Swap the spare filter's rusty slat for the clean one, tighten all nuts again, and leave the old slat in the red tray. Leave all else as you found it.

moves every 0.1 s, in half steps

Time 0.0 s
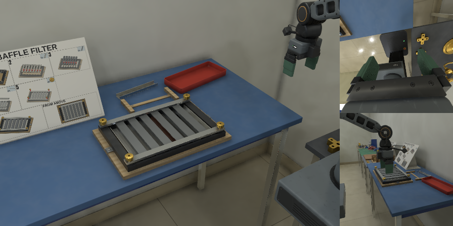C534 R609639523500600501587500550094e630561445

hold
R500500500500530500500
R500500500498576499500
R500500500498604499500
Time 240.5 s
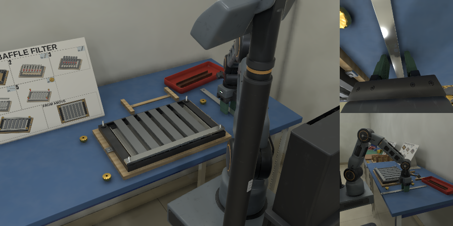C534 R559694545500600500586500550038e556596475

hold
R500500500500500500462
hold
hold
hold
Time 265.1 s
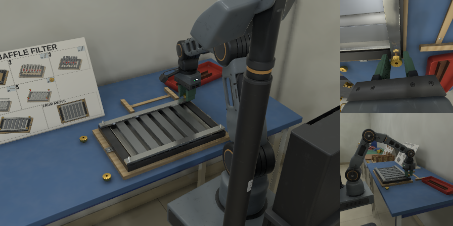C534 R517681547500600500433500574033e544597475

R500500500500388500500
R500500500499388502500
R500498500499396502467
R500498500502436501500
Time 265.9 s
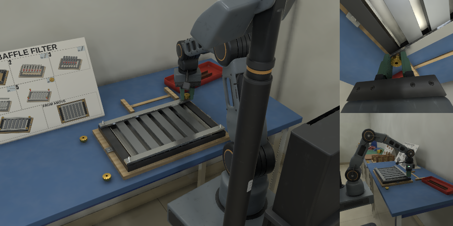C534 R517681547500600500400500491023e544597474

R500500500498508499500
R500500500498548499500
R500500500500590500500
R500500500500608500500
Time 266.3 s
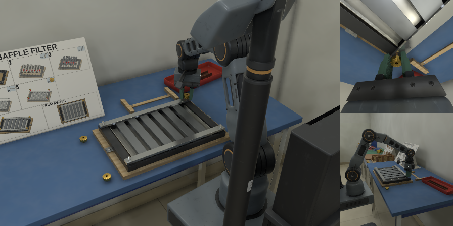C534 R517681547500600500403500526023e544597474

R500500500501610498500
R500500500501610498500
R500500500501612498500
R500500500501612498500
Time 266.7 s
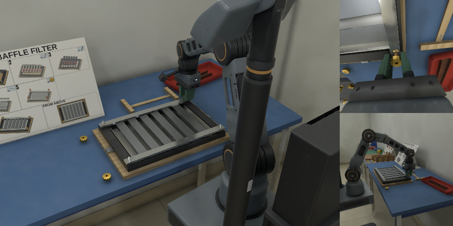C534 R516681547499600500455499589023e544597474

R500500500499612498500
R500500500499610498500
R500500500499610498500
R500500500499612498500
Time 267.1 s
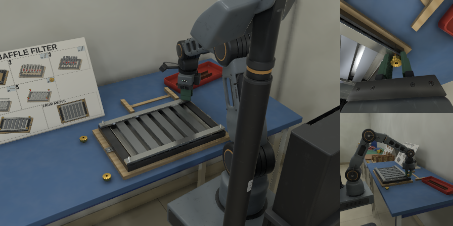C534 R516681547499600500526500596023e544597474

R500500500499612498500
R500500500500612500500
R500500500500612500500
R500500500501612498500
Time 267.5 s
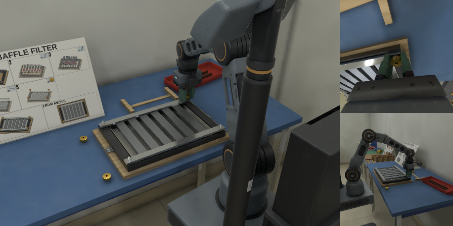C534 R517681548500600500594500534023e544597474

R500500500501612498500
R500500500501612498500
R500500500499610498500
R500500500499610498500
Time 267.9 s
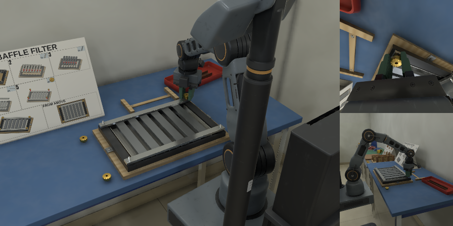C534 R517681548499600500588501452023e544597475

R500500500501612498500
R500500500501612498500
R500500500499612498500
R500500500499612498500
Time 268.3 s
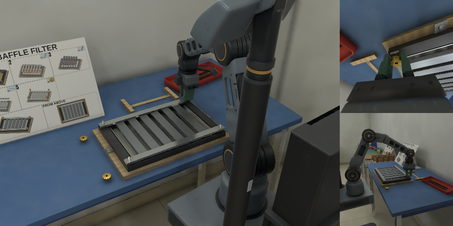C534 R517681547499600500523500403023e544597474

R500500500499612498500
R500500500501612498500
R500500500501604498500
R500500500500564500500
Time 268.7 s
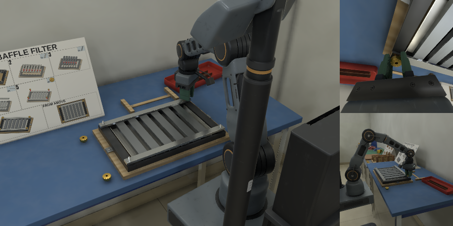C534 R517681547500600500444500417023e544597474

R500500500500522500500
hold
hold
R500500500500500500510
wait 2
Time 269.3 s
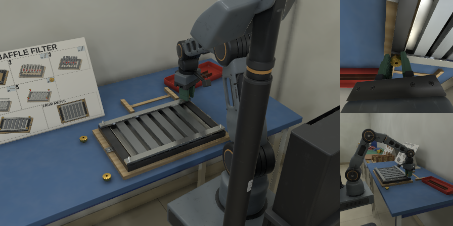C534 R517681547499600500436500423023e544597474

hold
hold
hold
R500500500500492500500
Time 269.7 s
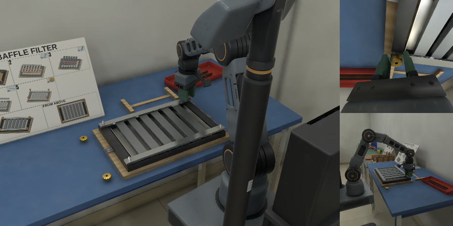C534 R517681547499600500437500423033e544597474

R500500500500454500500
R500500500500412500500
R500500500500392500500
R500500500500388500500
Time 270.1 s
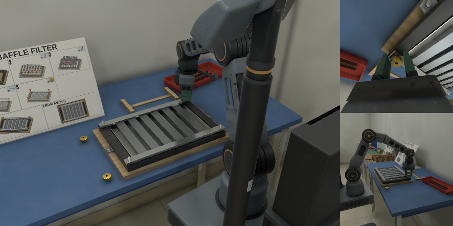C534 R517681547500600500497500400033e544597474

R500500500500388500500
R500500500499388502500
R500500500499388502500
R500500500500390500500
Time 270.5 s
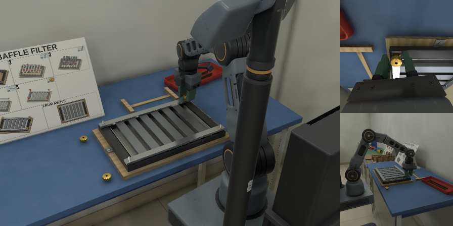C534 R517681547500600500573501431033e544597474

R500500500500388500500
R500500500500388500500
R500500500500390500500
R500500500500390500500
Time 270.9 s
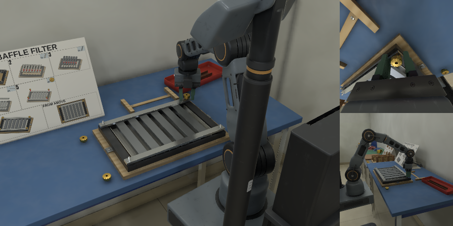C534 R517681547500600500600500509033e544597474

R500500500499388502500
R500500500498388501500
R500500500500388500500
R500500500500388500500
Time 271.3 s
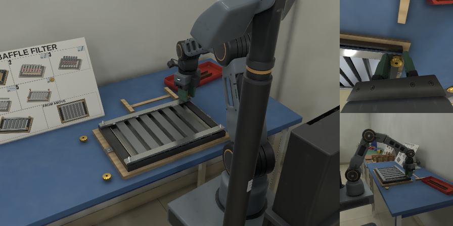C534 R517681547500600500559500581033e543597475

R500498500500390500500
R500500500499390502500
R500500500499388502500
R500500500500388500500
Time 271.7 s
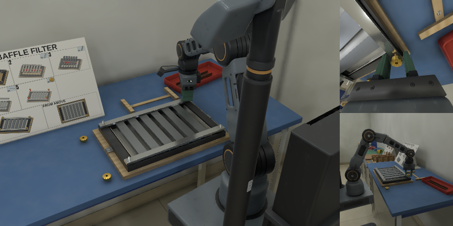C534 R517681547500600500479500598033e544597475

R500500500500388500500
R500500500499388502500
R502500501499388502500
R500500500499390502500
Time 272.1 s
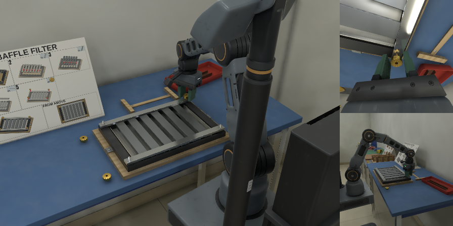C534 R517681547500600500418500558033e543597475

R500500500500390500500
R500500500502396501467
R500500500499434502500
hold
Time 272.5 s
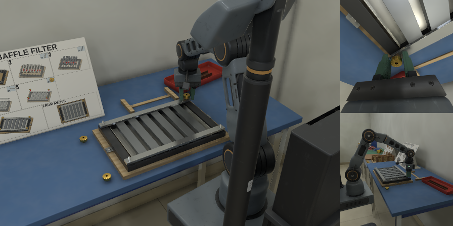C534 R517681547500600500400500491026e543597475

R500500500500498500500
hold
hold
R500498500500508500500
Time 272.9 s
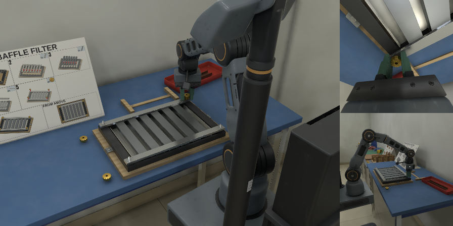C534 R517681547500600500400500491023e543597475

R500500500500548500500
R500500500501590498500
R500500500501608498500
R500500500501610498500
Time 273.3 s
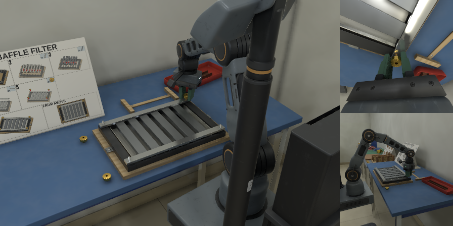C534 R517681547499600500416499554023e544597475

R500500500501610498500
R500500500501612498500
R500500500499612498500
R500500500499612498500
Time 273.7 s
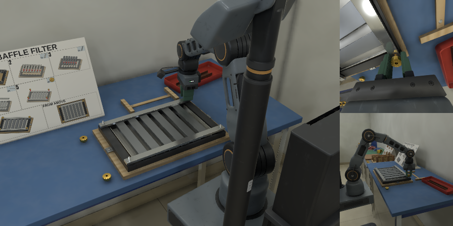C534 R516681547499600500485499599023e544597474

R500500500499610498500
R500500500499610498500
R500500500499612498500
R500500500499612498500
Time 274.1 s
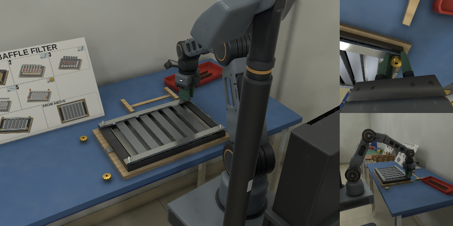C534 R516681548499600501555500583023e544597474

R500500500498612499500
R500500500498612499500
R501500498498612499500
R501500498498612499500
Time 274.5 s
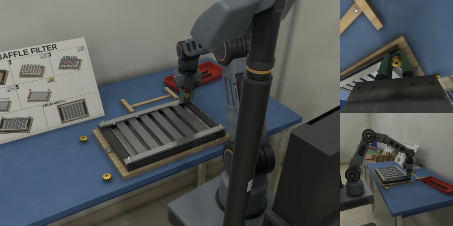C534 R517681548500600500600500503023e544597475

R501500498499612498500
R500500500499612498500
R500500500499612498500
R500500500501612498500
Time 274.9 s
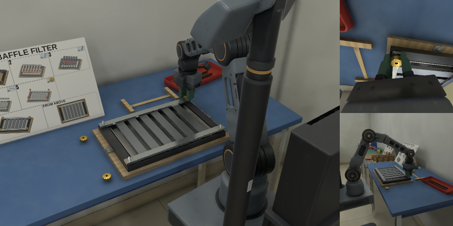C534 R517681548500600500568500427023e544597475

R500500500501610498500
R500500500499610498500
R500500500499612498500
R500500500499612498500
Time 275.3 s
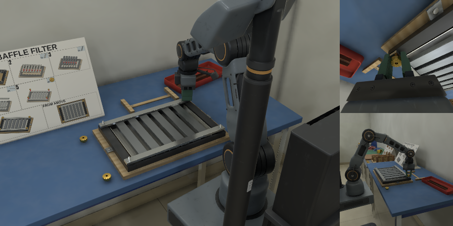C534 R517681547500600500491500400023e544597475

R500500500501612498500
R500500500501604498500
R500500500500564500500
R500500500500522500500
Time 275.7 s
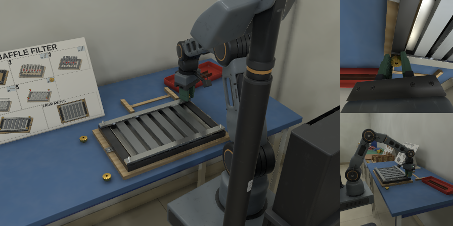C534 R517681547499600500436500423023e544597475

hold
hold
R500500500500500500510
hold
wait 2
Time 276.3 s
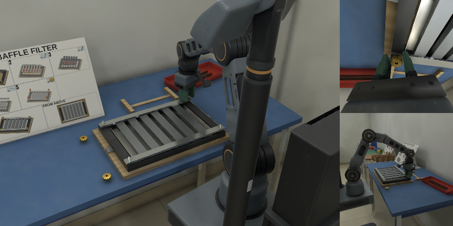C534 R517681547499600500436500423033e544597475

hold
hold
R500498500500492500500
R500498500500452500500
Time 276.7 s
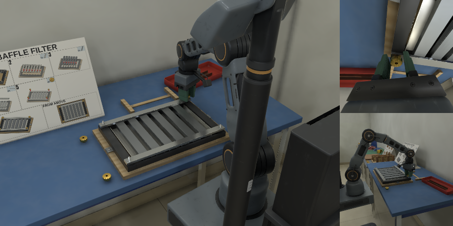C534 R517681547500600500442500419033e544597474

R500500500500408500500
R500500500500388500500
R500500500500386500500
R500500500499386502500
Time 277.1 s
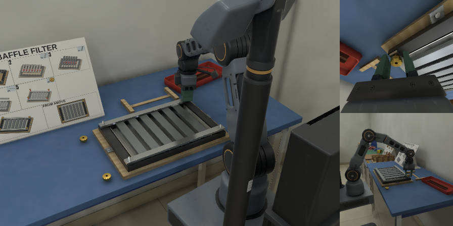C534 R517681547500600500521500402033e544597474

R500500500499386502500
R500500500500386500500
R500500500500384500500
R500500500500384500500
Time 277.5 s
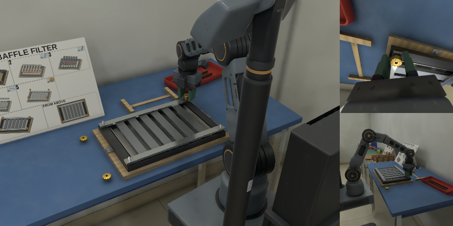C534 R517681547500600500588500453033e543597474

R500500500499386502500
R500500500499386502500
R500500500500384500500
R500500500500384500500
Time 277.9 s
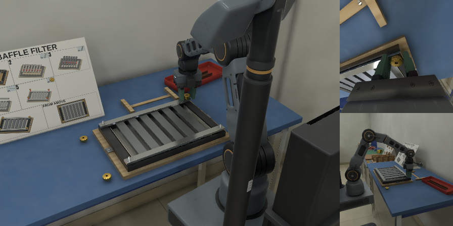C534 R517681547500600500593500538033e544597474

R500500500500386500500
R500500500500386500500
R500500500499384502500
R500500500499384502500
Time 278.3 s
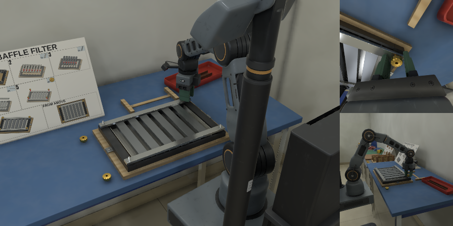C534 R517681547499600500531500595033e544597475

R502500501500394500467
R500500500500434500500
R500500500500476500500
hold
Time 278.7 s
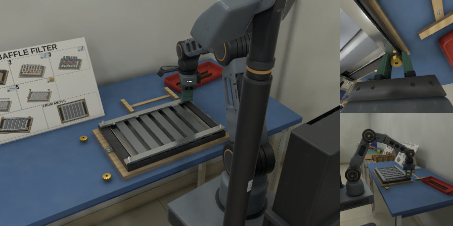C534 R517681547500600500490500600024e543597475

hold
hold
R500500500500510500500
R500500500500550500500
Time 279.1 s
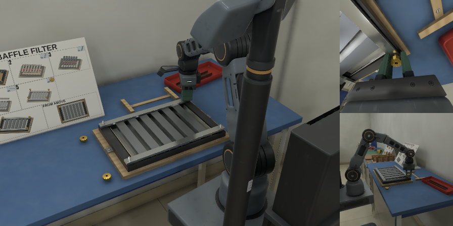C534 R517681547500600500498500600023e543597475

R500500500500592500500
R500500500501612498500
R500500500501616498500
R500500500501618498500
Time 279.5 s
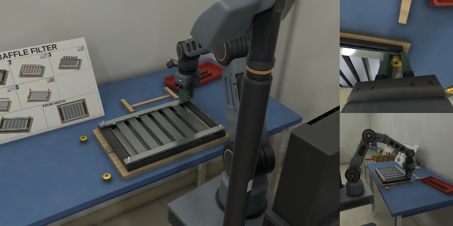C534 R517681547500600500573500568023e544597475

R500500500501618498500
R500500500501616498500
R500500500501616498500
R500500500501616498500
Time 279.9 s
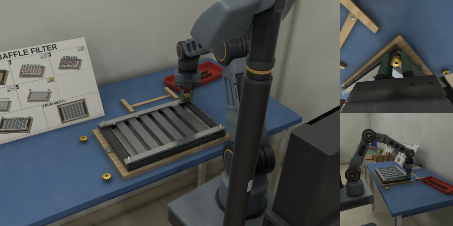C534 R517681547499600500600501498023e544597474

R500500500499616498500
R500500500499616498500
R500500500499618498500
R500500500499618498500
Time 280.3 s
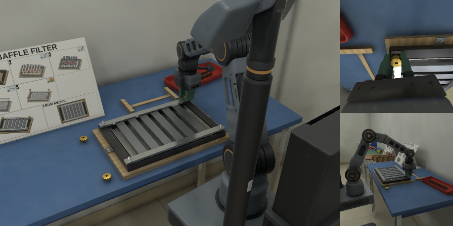C534 R516681547499600500561501421023e544597475

R502500501499616498500
R502500501499616498500
R502500501499612498500
R500500500499590498500
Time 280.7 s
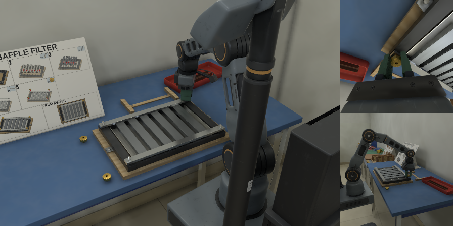C534 R516681547499600500472500404023e544597475

R500500500499564498500
R500500500500534500500
R500500500500512500500
hold
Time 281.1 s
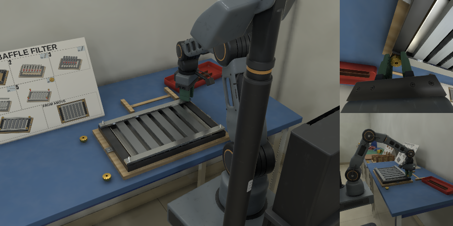C534 R516681547500600500453500412023e543597475

hold
R500500500500522500500
R500500500500538500500
R500500500500530500500
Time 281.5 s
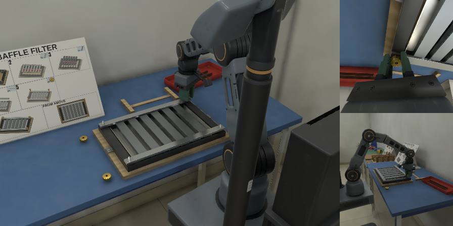C534 R516681548500600500440500420023e543597475

hold
hold
R501500498500504500517
hold
hold
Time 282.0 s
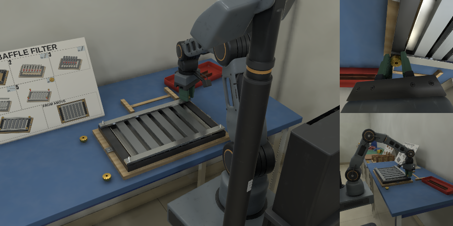C534 R516681547500600500438500422025e543597475

hold
hold
hold
R500496500
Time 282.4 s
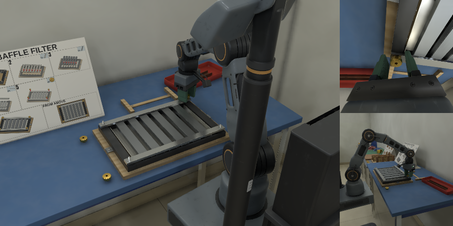C534 R517681547500600500437500422040e543597474

R499482502
R498466499500498500505
R486454492500482500500
R466452482500462500500
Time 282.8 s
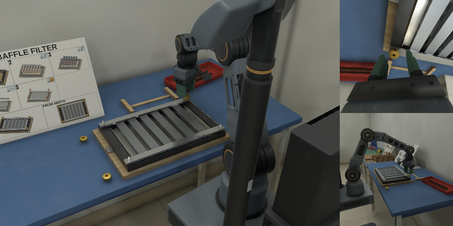C534 R514673546500600500445500417045e544596472

R441468467500438500500
R423490455500416500500
R414500451498406499500
R412500450498406501500
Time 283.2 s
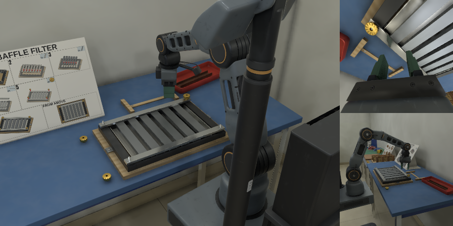C534 R497671536501600500505500400045e540595468

R414500451499406502500
R415500449499404502500
R413500448499404502500
R412500450498406501500
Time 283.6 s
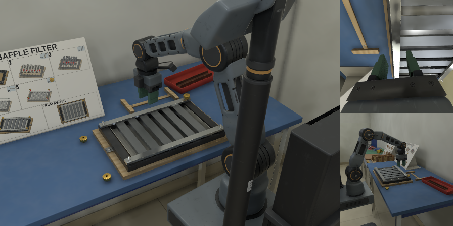C534 R481671527500600500563500422045e534596466

R414500451498406499500
R414502451500406500500
R412502450499406502500
R412500450499404502500
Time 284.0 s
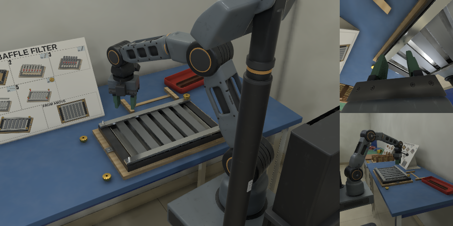C534 R459671514500600500600500492045e526599465

R414500451498404501500
R414500451498406501500
R412500450499406502500
R414502451499406502500
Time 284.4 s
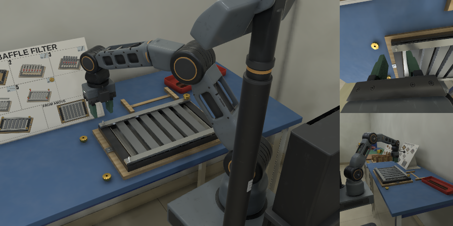C534 R440671503500600500580500560045e515604464

R418518454499410502500
R425536458500418500500
R450552471500444500500
R475560485499472502500
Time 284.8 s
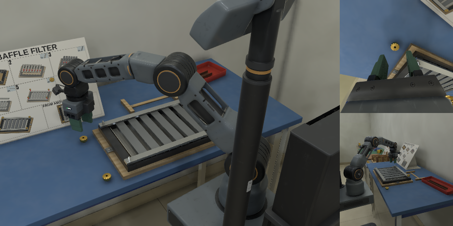C534 R426679495500600500540500592045e504613464

R493550496499490502500
R498534499
R502516501
hold
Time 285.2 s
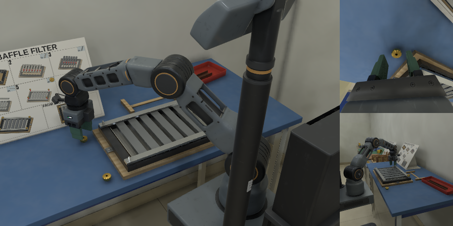C534 R426686495500600500537500593045e502615464

hold
R500500500
R500504500500500500491
R500518500
R500530500
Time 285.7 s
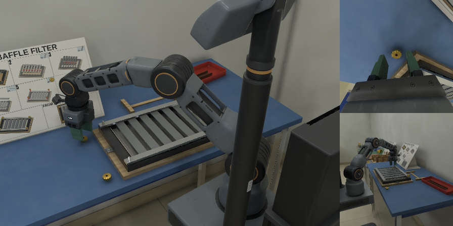C534 R426687495500600500537500593045e502615464

R500534500
R500528500
R500516500
hold
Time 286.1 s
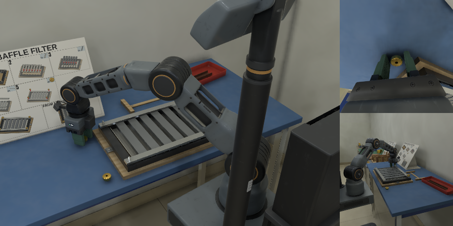C534 R426693495500600500537500593036e500616465

hold
R502500501500500500464
hold
hold
